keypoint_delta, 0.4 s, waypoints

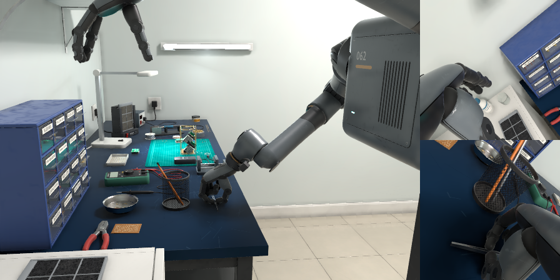R 15 454 1019, 0 100 1, -97 0 25, 0, tips 17 35 108, 24 52 109, 6 44 66, -13 42 58. L -177 8 693, 0 100 0, 99 0 10, 96, tips 17 13 122, 29 -106 123, 6 -107 125, -18 -107 121. Camera 454, 0 24 97, 100 -1 0

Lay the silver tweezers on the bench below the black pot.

R500500500508500498493500503t501491500i501512500m500500503r500499503 L500500500
